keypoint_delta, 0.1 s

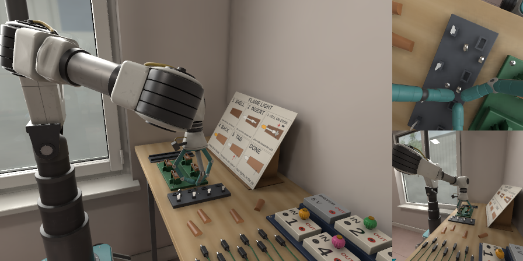R 6 476 765, 6 99 -15, -25 16 96, 10, tips 0 -12 168, 10 6 168, -10 6 167. Base. Camera 492, 0 33 95, 100 0 0

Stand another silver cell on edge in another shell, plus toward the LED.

R500513499503500497498501505t500501500i500501500m500500500 B500500500
